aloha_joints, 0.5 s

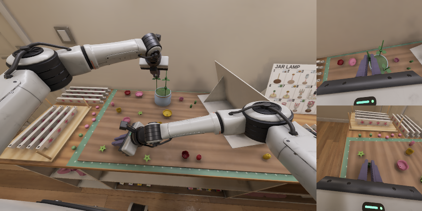R joints 79 1 -110 93 -129 24 33, 366 252 36, 10 76 -64, 99 -12 0, 11. L joints 97 18 -94 69 -118 69 60, 721 108 216, 64 4 -76, 6 -100 0, 12. Torso joints 307. Base. Camera 151 12 520, 71 11 -69, 15 -99 0
[1.690, 0.313, -1.633, 1.200, -2.052, 1.197, 1.053, 0.10, 1.385, 0.009, -1.927, 1.620, -2.254, 0.412, 0.584, 0.09, 0.307, 0.000, 0.000, 0.000]

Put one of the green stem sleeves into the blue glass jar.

[1.709, 0.331, -1.627, 1.244, -2.045, 1.225, 1.068, 0.21, 1.384, 0.009, -1.927, 1.621, -2.255, 0.413, 0.585, 0.06, 0.307, 0.000, 0.000, 0.000]
